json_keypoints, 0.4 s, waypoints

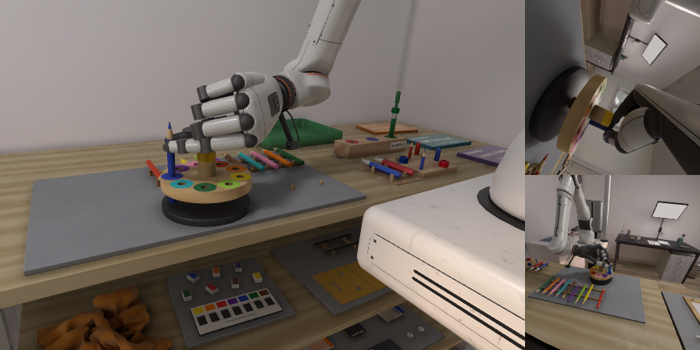R 471 292 124, 36 90 -26, -93 38 3, 0, tips 22 53 177, 23 80 178, 9 64 89, -14 61 80, -31 59 73. Base. Camera -51 464 273, 79 -50 -35, -52 -85 4
{"arm": {"points": [427.5, 184.2, 154.4, 479.8, 288.1, 123.4, 461.3, 295.7, 123.9], "thumb": [21.7, 52.9, 176.5], "index": [23.0, 80.4, 178.0], "middle": [9.4, 64.2, 88.6], "ring": [-14.0, 60.6, 79.8], "little": [-30.8, 59.0, 72.6]}, "base": [0.0, 0.0, 0.000]}

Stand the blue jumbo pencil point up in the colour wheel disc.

{"arm": {"points": [427.5, 184.2, 154.7, 481.5, 287.4, 123.5, 459.5, 296.3, 124.1], "thumb": [21.5, 49.4, 176.8], "index": [22.4, 84.6, 178.3], "middle": [9.4, 64.1, 88.5], "ring": [-14.2, 60.4, 79.4], "little": [-30.2, 59.0, 72.6]}}
